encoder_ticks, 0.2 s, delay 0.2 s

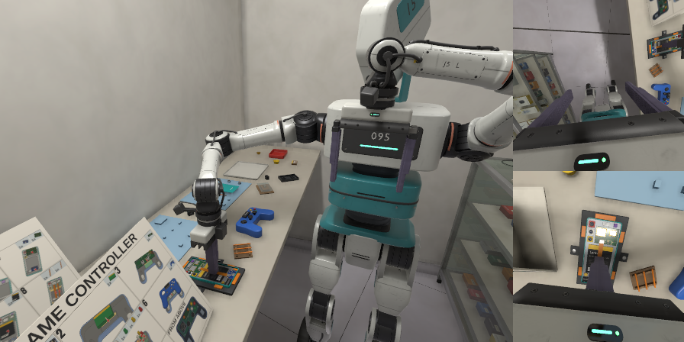R joints 63 65 -71 95 -101 85 -67, 455 -389 31, 0 0 -100, -100 -10 0, 0. L joints 125 10 -89 87 124 -98 80, 371 -14 349, 0 0 -100, 0 -100 0, 128. Torso joints 404. Base. Camera 992 4 611, -84 -39 -38, -42 91 -1
2767,2790,1235,3131,894,3016,1285,0,3469,2157,1030,3035,3461,936,2955,128,404,0,0,2048

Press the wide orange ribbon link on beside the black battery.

2766,2791,1234,3129,894,3015,1283,0,3468,2155,1030,3031,3461,935,2954,128,404,0,0,2048
